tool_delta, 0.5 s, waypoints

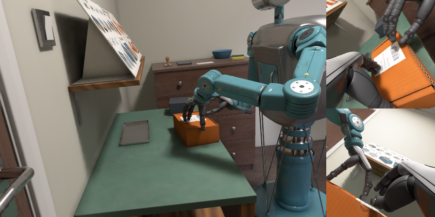R 160 341 1064, -80 41 -43, -41 -91 -9, 12, tips 15 33 124, 21 60 125, 4 61 125. L 95 360 971, -11 99 5, 43 9 -90, 96, tips 15 12 123, 22 -105 124, 4 -103 126. Base. Camera 1205, -3 28 96, 100 9 0

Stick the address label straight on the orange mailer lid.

R500510501518486498499t500501500i500499500m500500500 L498545488498500500500t500500500i500500500m501498499 B500500500
